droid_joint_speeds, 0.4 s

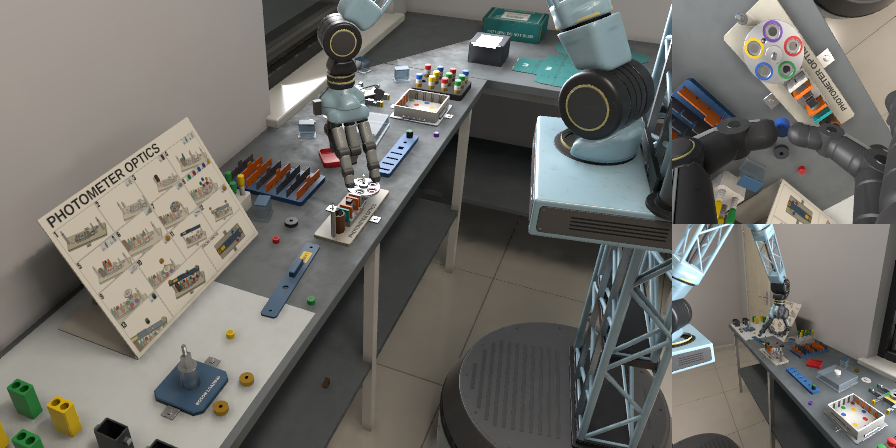R joints 35 30 42 122 -27 40 -102, 583 16 137, -4 5 -100, -61 79 6, 8, tips 0 -18 158, 30 101 174, 0 13 160, -30 101 174. Torso joints 493. Base. Camera 255 1297 888, 22 -79 -58, -97 -25 -1

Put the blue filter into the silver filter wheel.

[0.00, 0.13, -0.18, 0.10, -0.21, -0.22, -0.03, 1.00, 0.000, 0.000, 0.000, 0.000, 0.000, 0.000, 0.000, 0.000, 0.000, 0.000, 0.000, 0.000, 0.000, 0.000, 0.000, 0.000]
